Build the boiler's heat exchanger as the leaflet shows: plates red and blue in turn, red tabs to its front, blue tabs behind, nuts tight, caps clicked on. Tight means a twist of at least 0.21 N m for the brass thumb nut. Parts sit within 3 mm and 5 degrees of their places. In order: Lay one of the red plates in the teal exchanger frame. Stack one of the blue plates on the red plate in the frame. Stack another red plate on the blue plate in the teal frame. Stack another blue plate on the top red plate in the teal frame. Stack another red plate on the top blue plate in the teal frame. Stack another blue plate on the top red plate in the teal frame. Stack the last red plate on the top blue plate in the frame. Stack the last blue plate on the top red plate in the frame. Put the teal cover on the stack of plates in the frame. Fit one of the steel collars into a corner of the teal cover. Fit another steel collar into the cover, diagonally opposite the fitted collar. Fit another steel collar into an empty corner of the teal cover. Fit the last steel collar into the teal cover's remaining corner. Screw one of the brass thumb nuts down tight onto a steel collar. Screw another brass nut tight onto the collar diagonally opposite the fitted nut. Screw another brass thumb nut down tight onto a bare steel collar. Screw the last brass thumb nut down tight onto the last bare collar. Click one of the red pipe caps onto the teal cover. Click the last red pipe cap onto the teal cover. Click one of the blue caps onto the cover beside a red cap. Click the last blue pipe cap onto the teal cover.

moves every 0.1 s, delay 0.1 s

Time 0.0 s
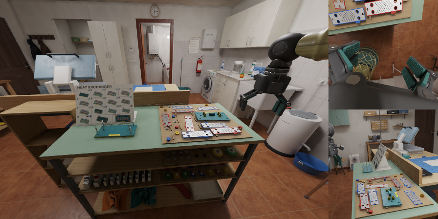C528 R603555357500600501594500466112e646490243 E519528

hold
R500498500
R500492500e500493500
R499485500e500485500
R499479500e500480500
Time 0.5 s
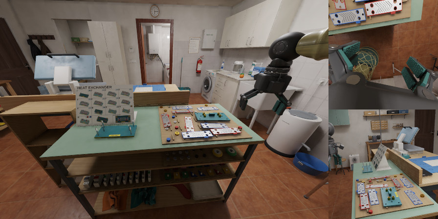C528 R603554357500600501594500466112e646491243 E519528

R499475500e499478499
R499475500e499478499
R499479500e499479500
R500481500e500480500
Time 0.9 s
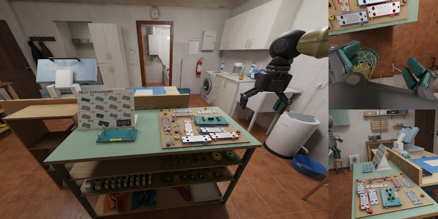C528 R603553357500600501594500466112e646491243 E519528

R500480500e500480500
R499480500e500480500
R499479500e500480500
R499479500e500480500
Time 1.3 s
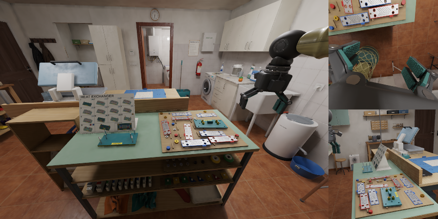C528 R603553357500600501594500466112e646491243 E519528

R500480500e500480500
R500481500e500480500
R499482500e501480500
R499486500e502482501
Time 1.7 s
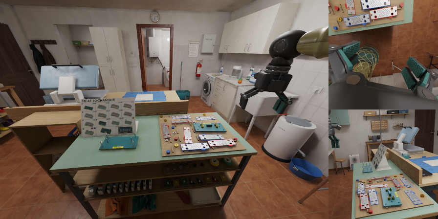C528 R603553357500600501594500466112e646491243 E519528

R500493500e501489501
Re500497500
hold
hold
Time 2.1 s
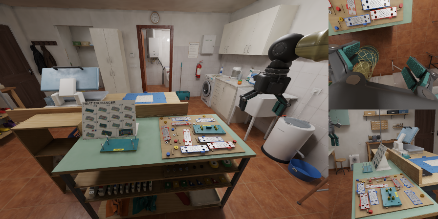C528 R603555356500600501594500466112e646490243 E519528

hold
hold
B502500505
B508500515
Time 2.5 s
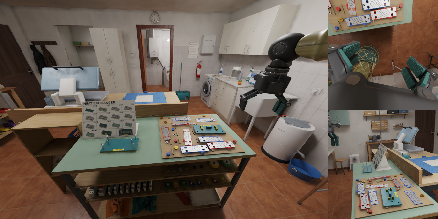C528 R603555357500600501594500466112e646490243 E519528

B514500529
R498501504 B520501542
B526501553
R498500502 B530502561
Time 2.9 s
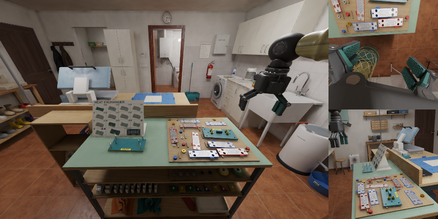C528 R603555357500600501594501466112e646490239 E519528

R499500502 B533502569
R498500502 B535502571
B536502572
B536502572
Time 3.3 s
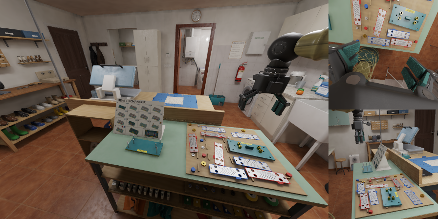C528 R603555357500600501594500466112e645490238 E519528

B533502568
B530502560
B525501550
B519501538
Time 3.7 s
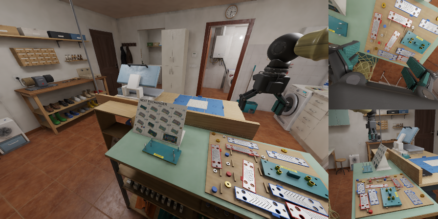C528 R602555357500600500594500466112e646490239 E519528

R500499497 B513501526
B506500512
R501499497
hold
